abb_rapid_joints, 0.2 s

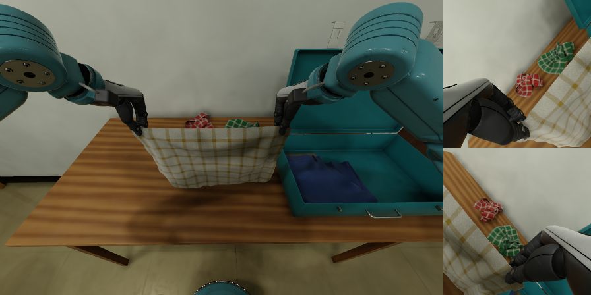R joints 85 40 -52 124 63 -104 59, 470 -152 332, -1 -1 -100, 98 18 -1, 0, tips 14 42 126, 22 53 126, 4 50 126. L joints 88 53 -54 126 69 -96 54, 467 204 332, -1 0 -100, -98 17 1, 0, tips 14 -39 125, 21 -52 126, 4 -51 125. Torso joints 285. Base. Head 0 46. Camera 157 0 582, 70 0 -72, 0 -100 0
T_ROB_R: MoveAbsJ [85.5,40.4,-52.2,124.3,63.0,-104.2,58.6], vmax, fine, tool0;
T_ROB_R: g_MoveTo 0.0;
T_ROB_R: Set_thumb [14.3,42.0,125.8];
T_ROB_R: Set_index [21.7,53.0,126.4];
T_ROB_R: Set_middle [4.1,50.2,126.2];
T_ROB_L: MoveAbsJ [87.6,53.0,-54.4,126.0,68.8,-96.2,54.3], vmax, fine, tool0;
T_ROB_L: g_MoveTo 0.0;
T_ROB_L: Set_thumb [13.6,-39.1,125.2];
T_ROB_L: Set_index [21.1,-51.9,126.0];
T_ROB_L: Set_middle [3.8,-50.8,125.2];
Set_torso [285.1];
Set_base [0.0,0.0,0.0];
Set_head [0.0,45.7];

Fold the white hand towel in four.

T_ROB_R: MoveAbsJ [88.6,42.9,-55.4,128.1,67.4,-103.5,63.3], vmax, fine, tool0;
T_ROB_R: Set_thumb [15.8,57.6,121.2];
T_ROB_R: Set_index [20.6,43.8,123.2];
T_ROB_R: Set_middle [4.5,44.9,123.8];
T_ROB_L: MoveAbsJ [88.0,53.9,-54.0,129.9,71.1,-98.8,57.8], vmax, fine, tool0;
T_ROB_L: Set_thumb [15.7,-51.3,121.0];
T_ROB_L: Set_index [20.0,-41.6,122.0];
T_ROB_L: Set_middle [4.1,-49.0,124.5];
Set_base [0.0,-0.1,0.0];
Set_head [0.0,45.6];
